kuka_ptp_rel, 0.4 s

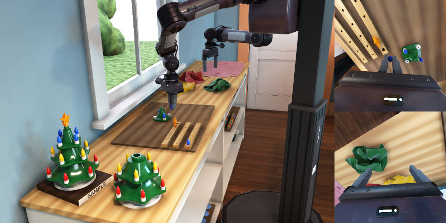R joints 29 6 14 63 -35 -93 20, 582 -310 165, 0 0 -100, 0 100 0, 110. L joints 65 49 -101 90 -60 -16 31, 434 253 109, 0 0 -100, 99 -13 0, 12. Torso joints 889. Base. Camera -494 1368 626, 61 -71 -35, -77 -64 -4

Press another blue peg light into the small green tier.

R: PTP_REL {A1 -0.13, A2 -0.11, A3 0.12, A4 0.35, A5 -0.08, A6 -0.21, A7 0.02}
L: PTP_REL {A1 3.04, A2 -14.73, A3 -2.75, A4 -16.40, A5 -0.41, A6 5.93, A7 -10.85}
L: GRIP(0.0)
